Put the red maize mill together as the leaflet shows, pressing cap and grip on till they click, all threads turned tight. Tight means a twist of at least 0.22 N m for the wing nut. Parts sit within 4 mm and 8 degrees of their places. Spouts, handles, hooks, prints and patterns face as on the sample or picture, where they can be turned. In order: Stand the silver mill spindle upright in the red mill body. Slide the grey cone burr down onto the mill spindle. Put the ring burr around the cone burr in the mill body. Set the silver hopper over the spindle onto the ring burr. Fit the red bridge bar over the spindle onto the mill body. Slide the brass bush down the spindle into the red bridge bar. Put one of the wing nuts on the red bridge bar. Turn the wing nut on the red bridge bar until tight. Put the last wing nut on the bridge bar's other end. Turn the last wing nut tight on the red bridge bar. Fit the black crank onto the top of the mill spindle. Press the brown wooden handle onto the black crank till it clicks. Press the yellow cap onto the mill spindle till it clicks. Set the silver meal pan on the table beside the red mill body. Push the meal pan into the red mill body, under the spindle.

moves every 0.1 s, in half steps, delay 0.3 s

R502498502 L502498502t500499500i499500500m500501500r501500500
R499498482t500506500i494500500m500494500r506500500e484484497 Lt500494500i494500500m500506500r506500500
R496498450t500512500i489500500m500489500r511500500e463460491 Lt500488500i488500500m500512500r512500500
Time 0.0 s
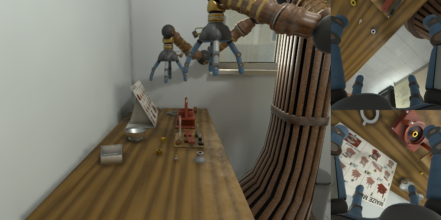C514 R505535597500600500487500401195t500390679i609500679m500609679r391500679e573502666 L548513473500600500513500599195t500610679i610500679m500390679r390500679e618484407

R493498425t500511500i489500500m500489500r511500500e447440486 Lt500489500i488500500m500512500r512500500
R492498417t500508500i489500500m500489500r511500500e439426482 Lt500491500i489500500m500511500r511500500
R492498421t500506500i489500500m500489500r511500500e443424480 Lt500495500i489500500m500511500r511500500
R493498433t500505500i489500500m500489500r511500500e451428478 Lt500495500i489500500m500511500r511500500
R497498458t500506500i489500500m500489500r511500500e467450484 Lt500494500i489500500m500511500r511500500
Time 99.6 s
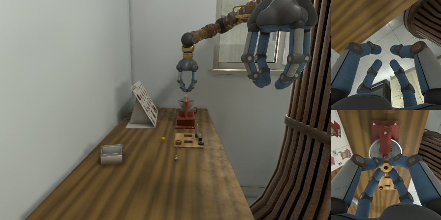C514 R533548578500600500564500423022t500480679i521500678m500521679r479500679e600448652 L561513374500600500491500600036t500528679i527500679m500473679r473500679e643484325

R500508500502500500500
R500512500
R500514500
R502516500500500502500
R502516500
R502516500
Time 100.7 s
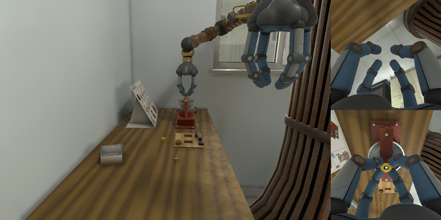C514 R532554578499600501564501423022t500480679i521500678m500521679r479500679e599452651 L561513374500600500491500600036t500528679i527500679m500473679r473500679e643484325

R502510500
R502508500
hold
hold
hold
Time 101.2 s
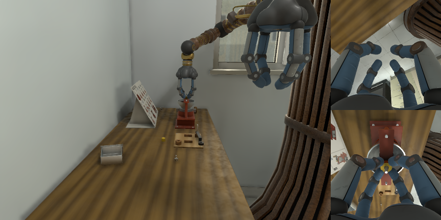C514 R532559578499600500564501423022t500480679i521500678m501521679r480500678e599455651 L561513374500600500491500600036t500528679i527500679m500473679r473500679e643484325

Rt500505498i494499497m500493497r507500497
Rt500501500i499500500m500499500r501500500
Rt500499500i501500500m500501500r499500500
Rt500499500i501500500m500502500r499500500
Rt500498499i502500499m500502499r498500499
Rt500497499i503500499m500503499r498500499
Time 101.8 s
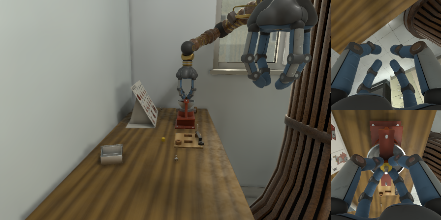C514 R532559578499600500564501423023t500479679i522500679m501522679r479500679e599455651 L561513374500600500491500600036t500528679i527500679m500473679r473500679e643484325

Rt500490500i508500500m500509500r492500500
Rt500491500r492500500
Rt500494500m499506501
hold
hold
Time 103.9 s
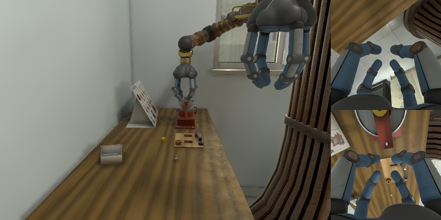C514 R527556546500600501548501412044t500468679i531500679m500532679r469500678e576463638 L561513374500600500491500600036t500528679i527500679m500473679r473500679e643484325

R485538401500514500500e438550417
R485538403498514502500e446546416
R485538403498516502500
R485538403498516502500
R485538403500514502500
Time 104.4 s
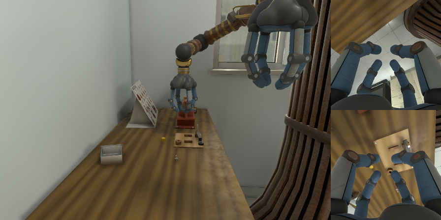C514 R522567519501600501534501406044t500468679i531500679m500532679r469500678e558479618 L561513374500600500491500600036t500528679i527500679m500473679r473500679e643484325

R485538405500514502500
R485538405498516502500
R483536403498516502500e475530406
R483536403498516502500e475524404
R483536406498514504500e483522406
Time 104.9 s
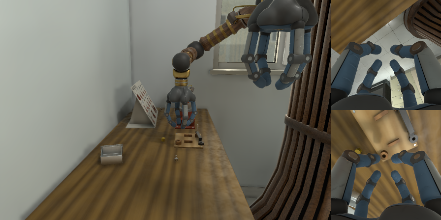C514 R517579489501600501518501402044t500468679i531500679m500532679r469500678e545494587 L561513374500600500491500600036t500528679i527500679m500473679r473500679e643484325

R484534413498514504500e489520409
R488528423498512502500e492514419
R491524437498510502500e495512431
R489518453498508504500e496506448
R491512465
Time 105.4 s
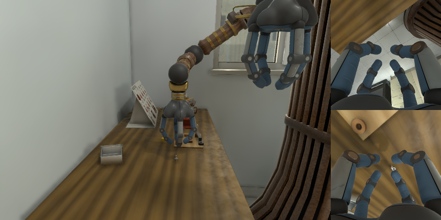C514 R514588466501600501505501400044t500468679i531500679m500532679r469500678e541498566 L561513374500600500491500600036t500528679i527500679m500473679r473500679e643484325

R495506480
hold
hold
R502498502
hold
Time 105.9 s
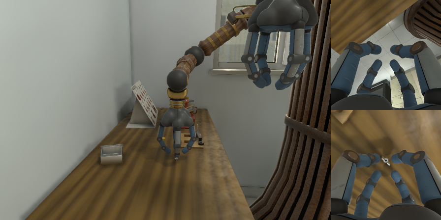C514 R511592455500600501501501400044t500468679i531500679m500532679r469500678e540500553 L561513374500600500491500600036t500528679i527500679m500473679r473500679e643484325

R502508502
R502526502498502500500
R502534502
R500530502
R500518502
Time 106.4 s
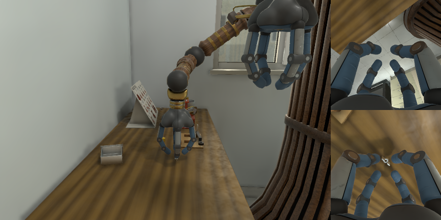C514 R511594455500600500501500400044t500468679i531500679m500532679r469500678e540501553 L561513374500600500491500600036t500528679i527500679m500473679r473500679e643484325

hold
R502500504
hold
hold
hold
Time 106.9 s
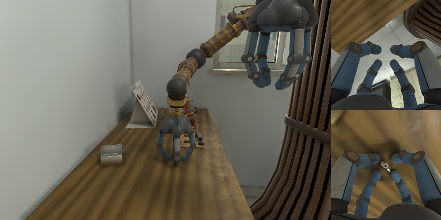C514 R511600455500600500500500400044t500468679i531500679m500532679r469500678e542503551 L561513374500600500491500600036t500528679i527500679m500473679r473500679e643484325

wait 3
Rt500506500i494500500m500494500r505500500
Rt500511500i489500500m500488500r510500500
Rt500512500i488500500m500487499r511500500
Rt500502499i497500498m500497498r502500499
Rt500503497i495500496m500493495r504500497
Rt500507495i492500495m500488493r508500495
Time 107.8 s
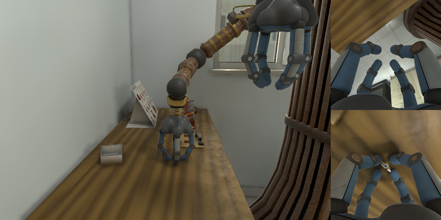C514 R511600455500600500500500400029t500476679i524500679m500525680r475500679e543503552 L561513374500600500491500600036t500528679i527500679m500473679r473500679e643484325

Rt500509495i490500495m500487494r510500495
hold
R504490506500498500500
R505476510500496500500i499500500
R506466527500486500500
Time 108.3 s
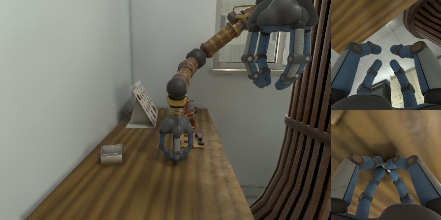C514 R511600455500600500500500400026t500477678i513500674m500523678r485500674e543503552 L561513374500600500491500600036t500528679i527500679m500473679r473500679e643484325

R510464551500472500500e488476551
R513462573500462500500
R518458588500454500500
R519456596500450498500
R519456598502448498500e496450588
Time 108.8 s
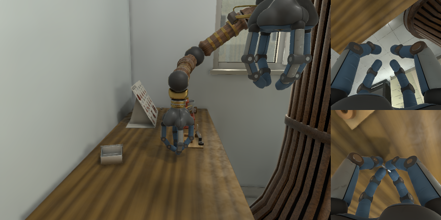C514 R513593463499600500515500401026t500477678i512500673m500523678r487500673e541500559 L561513374500600500491500600036t500528679i527500679m500473679r473500679e643484325

R519458596502448498500e498444586
R519458596502450498500e504442586
R517456597500450498500e508438585
R519456598500448498500
R519456598502448498500
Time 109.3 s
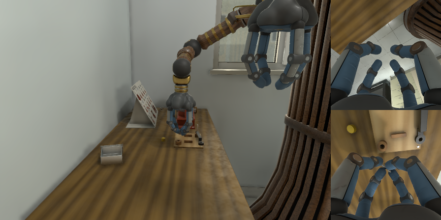C514 R518582488499600499559500419026t500477678i512500673m500523678r487500673e541489585 L561513374500600500491500600036t500528679i527500679m500473679r473500679e643484325

R519456596502450498500
R517456595500450498500
R517458597500448498500
R519458596500450500500
R519458596502450500500
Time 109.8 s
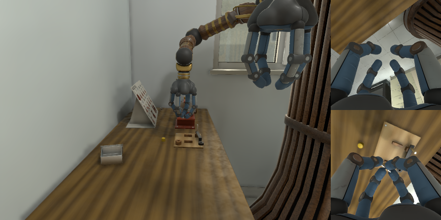C514 R522570514500600500590500456026t500477678i512500673m500523678r487500673e546471609 L561513374500600500491500600036t500528679i527500679m500473679r473500679e643484325

R519456596502450498500
R519456596500450498500
R517460592500452498500e552418552
R516466587500454500500i500499500m499488494e549422540
R515476575500460500500
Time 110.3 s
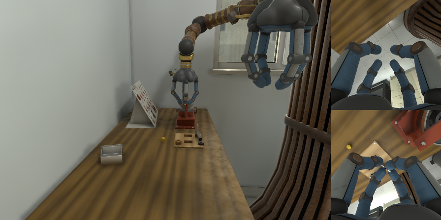C514 R527558540500600500600500503026t500477678i512500673m500523678r487500673e558450629 L561513374500600500491500600036t500528679i527500679m500473679r473500679e643484325

R514490561500466498500
R509506539502476498500
R503518516
R502520504500498500500
R502510500
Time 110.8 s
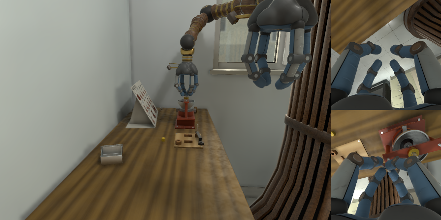C514 R531552560500600500592500540026t500477678i512499673m499523678r487500673e572432641 L561513374500600500491500600036t500528679i527500679m500473679r473500679e643484325

hold
hold
hold
hold
R500498498
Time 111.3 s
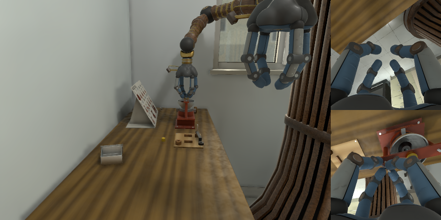C514 R531555561500600500591500542026t500477678i512499673m499523678r487500673e573433641 L561513374500600500491500600036t500528679i527500679m500473679r473500679e643484325

hold
Rt499507497m501488495r501499499
hold
Rt499508497r500500501
R504500500
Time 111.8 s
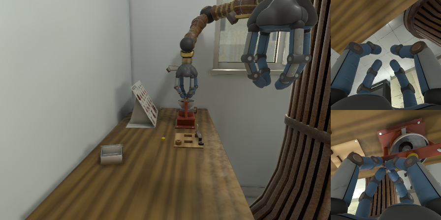C514 R530555561500600500591500542026t500477678i512499673m499523678r487500673e572433641 L561513374500600500491500600036t500528679i527500679m500473679r473500679e643484325

R504502500506498504500t499508496i499501499m502489494r500501500
R506506498511498509500
R506506496515500509500
R506506496513500509500t499508496i501500500m500489494
R502506498508500507500
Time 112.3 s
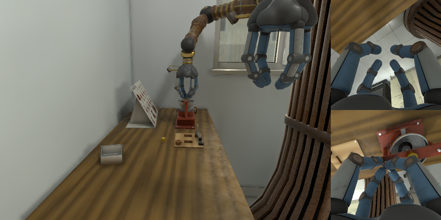C514 R531556561498600503590501543026t500477678i511499673m500523679r488500673e572433641 L561513374500600500491500600036t500528679i527500679m500473679r473500679e643484325

R502506502
R502506502502500500500
R504506500
R504508500
R502510500498508500500
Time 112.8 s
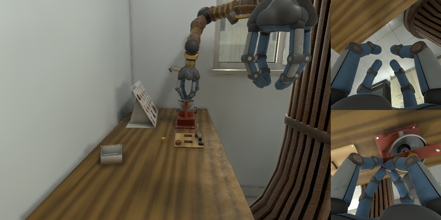C514 R531557561493599510590502543026t500477678i512499672m500523678r488500672e568435638 L561513374500600500491500600036t500528679i527500679m500473679r473500679e643484325

R502510500496546504500t499508496i499501500m499490495
R504510500493586510500
R504508500493604512500t499507496m496489496r500499500
R502504502493608512500t499507496i499500500m499489495r502500499
R502502502493608512500
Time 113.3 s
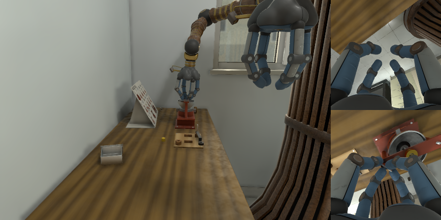C514 R531558561493599511598505521026t500478678i512500673m501523678r488501672e569438639 L561513374500600500491500600036t500528679i527500679m500473679r473500679e643484325

R502500502493606512500
R502500502493606514500t499509496i500500501m500491496r501500500
R502502502493600512500
R502502502495564508500t499509495r499500501
Rt499509496r500499500
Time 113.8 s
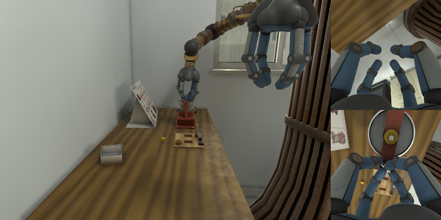C514 R531559561493599510561512421027t500476679i511500672m499523678r489500672e584465642 L561513374500600500491500600036t500528679i527500679m500473679r473500679e643484325

Rt499509495i501499500r499500500
hold
Rt499507496i500499500m501493497
Rt500502499i500500501m500498499
Rt500499500m500501500
Rt500499500i501500500m500501500r499500500
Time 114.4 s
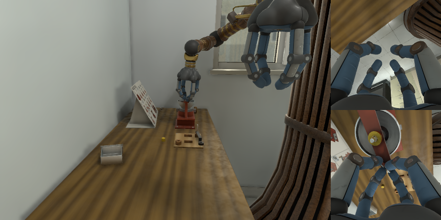C514 R531559561493599510536512407028t500476679i511500672m499523678r488500672e588471642 L561513374500600500491500600036t500528679i527500679m500473679r473500679e643484325

Rt500498500i503500500m500502500r498500500
Rt500498500i504500501m500502500r497500501
Rt500495500i511500503m500506500r492500502
Rt500492500i519500505m501511500r485500504
R502498500i517500505m501508501r484500505
Ri512500504r487500504
hold
Ri503500501r496500501
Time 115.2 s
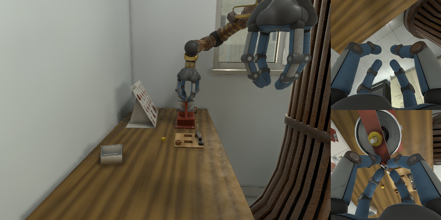C514 R531559561493599510536512407040t500470679i521500674m499530678r480500674e588471642 L561513374500600500491500600036t500528679i527500679m500473679r473500679e643484325

R500498500498500498500
R491496491488500493500
R481494481481500489500r499500501
R492496475485500491500
R512498477
